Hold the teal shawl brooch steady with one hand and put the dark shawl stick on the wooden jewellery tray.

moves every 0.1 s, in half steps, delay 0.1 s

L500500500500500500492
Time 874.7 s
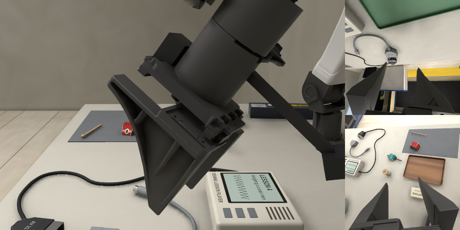C515 R530534497442573464459512590075 L498545341442581513460486409075

R496500500501496503500 L496494516502504501500
R491500500505490507495 L488486542505512503488
R483500497511478513500 L486484579510526506500
R477500496521466521500 L487488621516540511493
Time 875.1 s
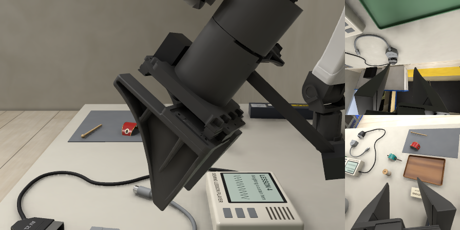C515 R530534496442573463458512590070 L499545343443581514458486410059

R469500490529450530500 L481488661526552519500
R461500483538436542496 L474484694536560529492
R455500477544422557500 L464480720542570532500
R450502474549412568500 L457476737542578531492
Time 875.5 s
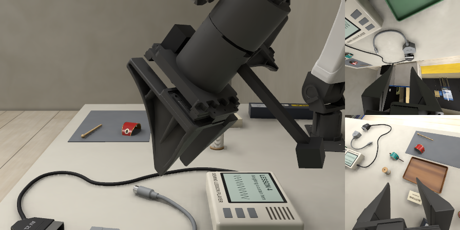C515 R528537495444572459442502582066 L497544361443575533440489421044

R446504470552404579500 L458480747542586523500
R445506467556398588495 L463484752539590517492
R444506464561394596500 L470488751534596510500
R444506464564394600500 L477496751526598503494
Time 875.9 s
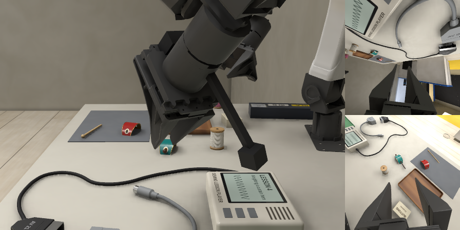C515 R522539490445565448419473552061 L494547390457567560417496445028

R444510464566392599500 L489516741513598498500
R446516465569392598496 L501540727500596496500
R448522466570394596500 L515560703492590493500
R450530467571394595500 L528576667488584493500
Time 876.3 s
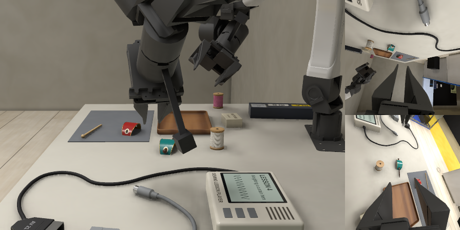C515 R516541484448559439423436504057 L489548422484563576402498481022

R450532467568394595500 L535582627488572493500
R450534467566394596495 L538580588492560493500
R451536468562392594500 L536566554495546493500
R457536467559392592500 L530546533498532495500
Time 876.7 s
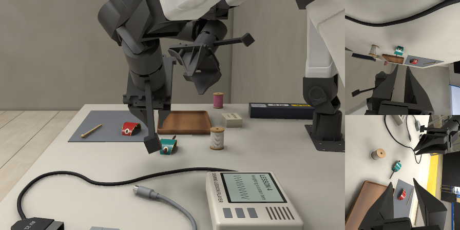C515 R510545479455559433459419457052 L491557442507566575401498511022

R458538468555392590500 L521526521
R460540469555392590496
R464542471554394588500 L511504513503510499500
R464546473555394586500
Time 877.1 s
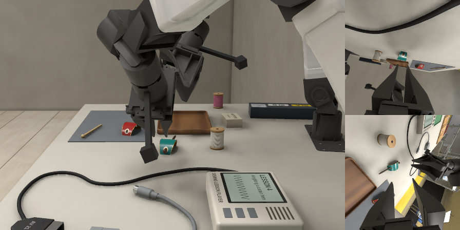C515 R505549473464559427515427433048 L493561444514566574402500519022

R467546477553398582500
R468546480550402578500
R470548483544406573500
R478554486538412567500
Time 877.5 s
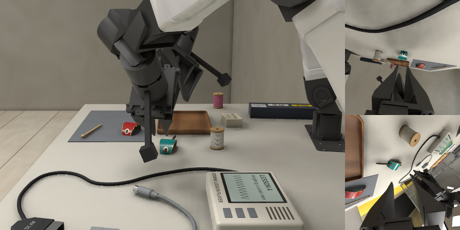C515 R501553468474563427563454438048 L494561444515566574402499520022

R484554489530420560500
R487550490524430555500
R490542490519440547500
R495538488514448540500
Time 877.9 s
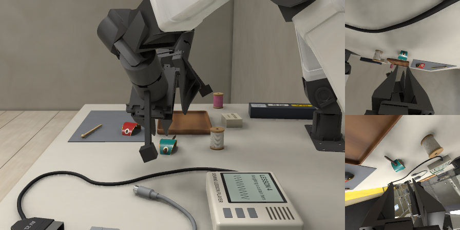C515 R499558466481566427589480459048 L494561444515566574402499521022

R498534487510458531500
R497528489507466524500
R498524492506476517500
R499522493505482512500
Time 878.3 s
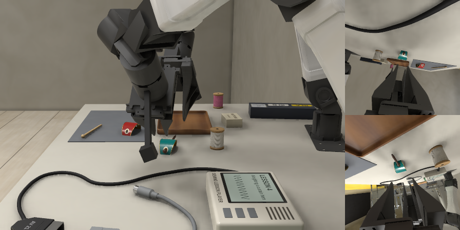C515 R499560465484566427597495474048 L494561444515566574402499521022

hold
hold
hold
hold
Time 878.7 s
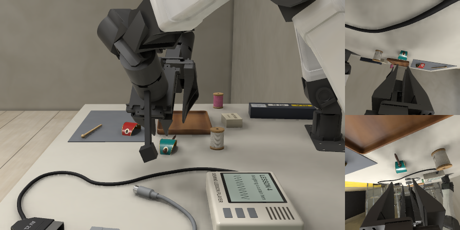C515 R498561464485566427598499479048 L494561444515566574402499521022

R506522494502498497500 L499512513500502500500
R508530490502502492500 L496516519498498503500
R506538485 L496526528495496504500
R505546482505504491500 L498536536494496506500
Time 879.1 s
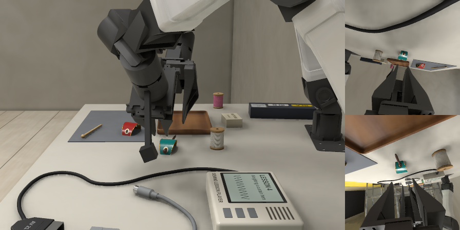C515 R498561464485566427598500479048 L494561444515566574402499521022

R501552482 L500544541492496507500
R498554483 L499546543491496509500
R496554486 L497546542492494510500
R497552489 L495544538492494510500
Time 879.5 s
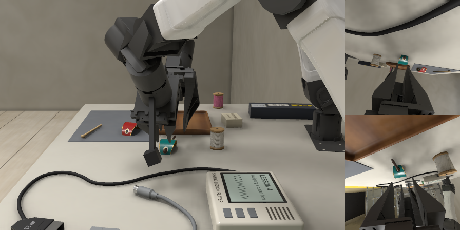C515 R499566461486567427598498479048 L495566448514569571402499521022

R498548492505502498500 L492538535
R498542495 L491534532496494507500
R500536496 L490526526496494507500
L492520523
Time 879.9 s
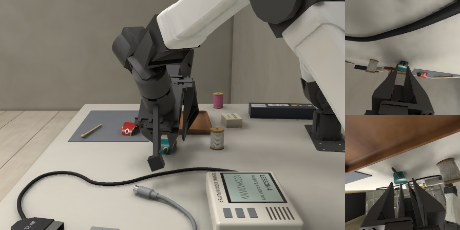C515 R498570460485568428598498478048 L496571451512571569402497520022

hold
hold
L491508516
hold
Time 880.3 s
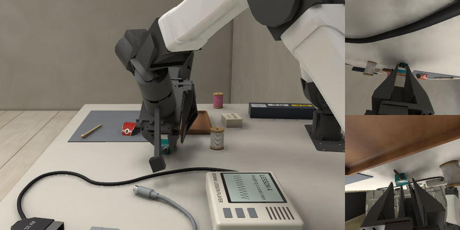C515 R497571460484568428598499478048 L496572452510572568402496519022

R506518497504500493496 L492508514501498503496
R503514499503500495500 L494510515
R497510501503500495492 L493514517
R496508503 L495516518500498500500
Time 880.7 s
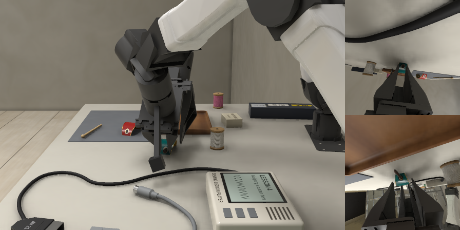C515 R497571460484568428598499478037 L495572452510572568402496518018

R496506503502500497490 L496518516498498499500
hold
L498516512
R496504503
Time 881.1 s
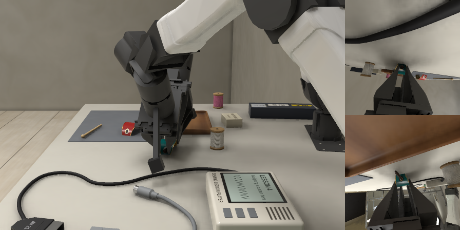C515 R497571460485568428598499478031 L495573453510573568402496518018

R496504503502500497494
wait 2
L498512515499500502500
L498512520501500503500
L500512521
L501514519502500501495
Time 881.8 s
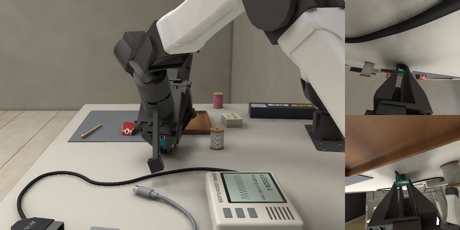C515 R497571460485568429598499478031 L495573453509572568402496518018

hold
hold
L502514517
L502514517502500501487
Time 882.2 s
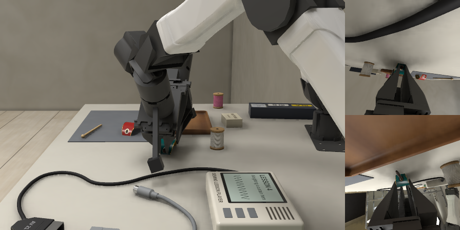C515 R497571460485568429598499478031 L495573454509572568402496518013

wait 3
L496496503503500504500
L493482487
L496480470501500503500
L498482455498502499500
L500482438
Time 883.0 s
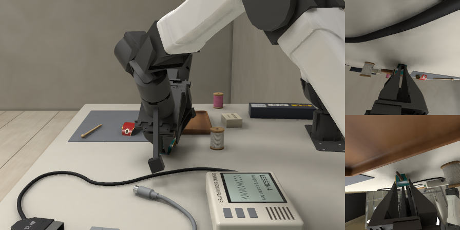C515 R497571461485569429598499478031 L494573453509572569402496518007

R497504501501500498500 L495482426496502500500
L495480419496502500500
L493478418493504501500
L489476416492502502500
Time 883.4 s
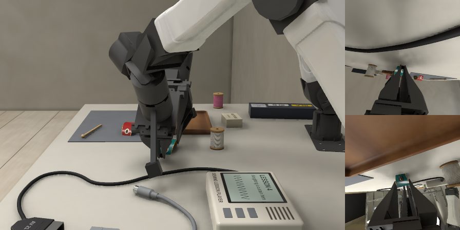C515 R497571461485569429598498478031 L493572444508574567401496517007

L486476414489502503500
L488474415489502503500
L491470417492504502500
L494470425
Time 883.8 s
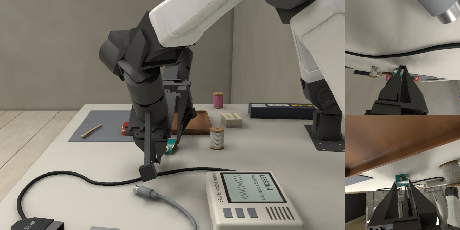C515 R497571460485568429598498478031 L491571435508577563401497516007

R496506500503500499513 L495470435
L499466449500504500500
R495502502 L501460469504504500500
R492486502505500503500 L500444500512506502500
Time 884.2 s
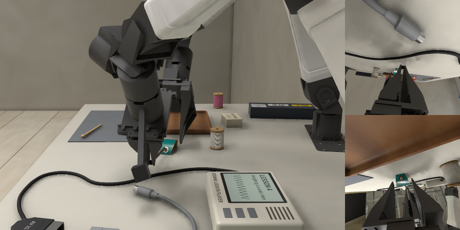C515 R497571460485568428598498478044 L489569427507578562401496517007

R489466503506502506500 L500434530518504505500
R488448500509500505500 L503456543518504501500
R489432496509500505500 L507482550514504496500
R489418487510500506500 L507488554514502496500
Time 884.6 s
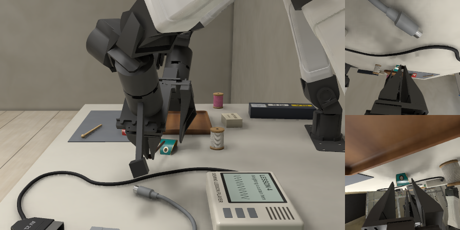C515 R497570461485569429597498478044 L489566427508577564402495518007

R494416478510500503500 L509494558514502496500
R498426467510500499500 L510502556512502495500
R501442457509500496500 L509508549510502494500
R498474451511502492500 L506506542
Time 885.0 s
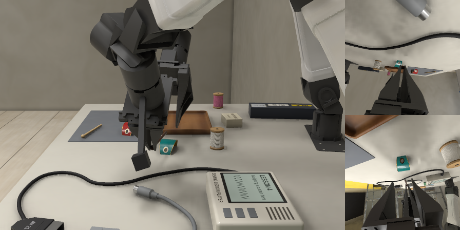C515 R495561458484571431598502479044 L490564432509574567402495518007

R496504450510502490500 L503500536
R501528457511504488500
R503542470510504487500 L499496527
R500546484
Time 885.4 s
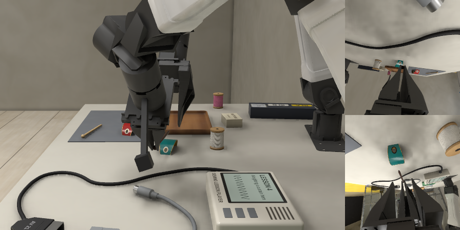C515 R496559450488573433598498481044 L491565435510573568402496518007

R498544492
hold
L499502518505502498500
R503522499505502496500
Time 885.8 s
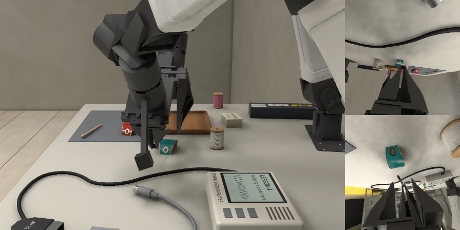C515 R496563449489574434598497479044 L491564435510573568402496518007

hold
R504520500505502496472
R503514499503502499500
R499506497503504502500
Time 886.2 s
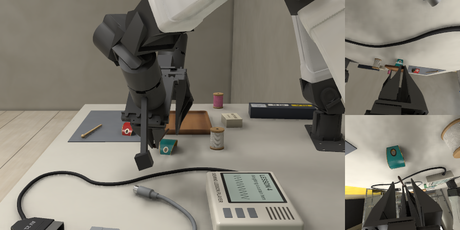C515 R496563449488575435598497479030 L491564435510572568402496518007

R497502496503504506500
R493496496502506508500
hold
R490490497502506508500
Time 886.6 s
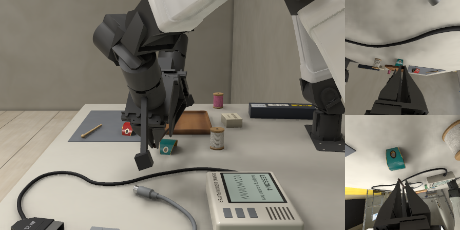C515 R496564449487575435598498478016 L491564435510572568402496518007

hold
hold
hold
R499492497502502505484
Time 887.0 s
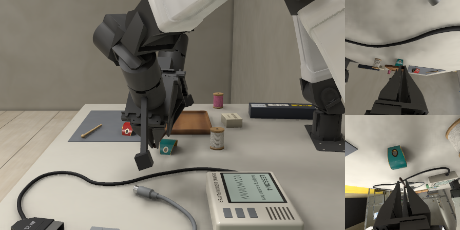C515 R494564449485575435597499476016 L491564435510572568402496518007

hold
hold
R501492498
hold
hold
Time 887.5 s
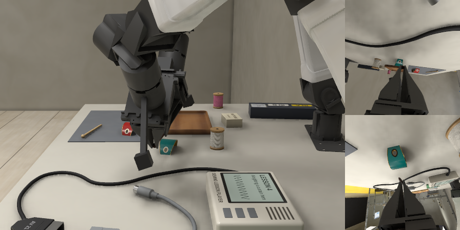C515 R494564449484575435597499476004 L491564436510572569402496518007

hold
hold
L500500500500500500500
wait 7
L500500500500500500517
hold
hold
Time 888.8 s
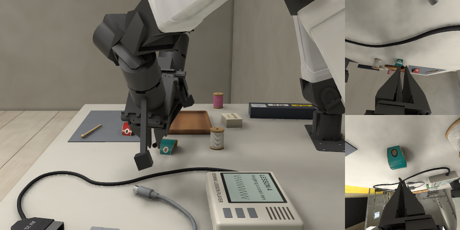C515 R495564449484575435597500476004 L491564435510572568402496518024

hold
R501490503 L500496500502500501500
R510486519496502503500 L493484492505494503500
R519478545489504503500 L487470482509488505500
R528472585478506506500 L487456465510480506500
R538468624467510509500 L488442452514474508500
R539472659463514509500 L483426445517468510500
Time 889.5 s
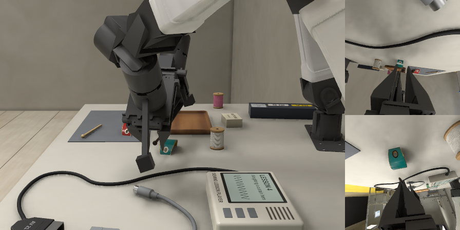C515 R495563452482573434597500474004 L491565434509572569401497516024

R544480676465516510500 L484420443522466510500
R553492681479516504500 L488424443522464510500
R561504678497514498500 L497430443523464508500
R561518674512510491500 L503436442522464505500
